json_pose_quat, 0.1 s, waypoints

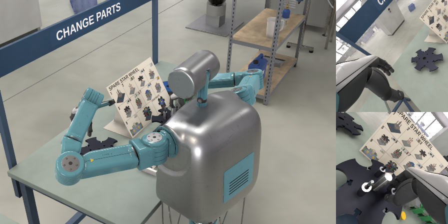R 505 -342 104, 0 0 -100, 96 27 0, 11, tips 15 33 124, 21 58 125, 4 60 125. L 400 303 346, 1 0 -100, -100 0 -1, 60, tips 15 -9 124, 21 -85 125, 4 -84 125. Base. Camera -854 1069 1348, 60 -59 -54, -70 -72 1
{"right": {"position": [0.505, -0.342, 0.104], "rotation": [0.002, -0.606, -0.796, 0.000], "gripper": 0.011, "thumb": [0.015, 0.033, 0.124], "index": [0.021, 0.058, 0.125], "middle": [0.004, 0.060, 0.125]}, "left": {"position": [0.400, 0.303, 0.346], "rotation": [0.003, -0.708, 0.706, -0.002], "gripper": 0.060, "thumb": [0.015, -0.009, 0.124], "index": [0.021, -0.085, 0.125], "middle": [0.004, -0.084, 0.125]}, "base": [0.000, 0.000, 0.000]}

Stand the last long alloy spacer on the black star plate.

{"right": {"position": [0.506, -0.342, 0.104], "rotation": [-0.001, -0.606, -0.796, 0.001], "gripper": 0.014, "thumb": [0.015, 0.032, 0.124], "index": [0.021, 0.059, 0.125], "middle": [0.004, 0.062, 0.125]}, "left": {"position": [0.401, 0.303, 0.346], "rotation": [-0.001, -0.708, 0.706, -0.004], "gripper": 0.061, "middle": [0.004, -0.085, 0.125]}, "base": [0.000, 0.000, 0.001]}
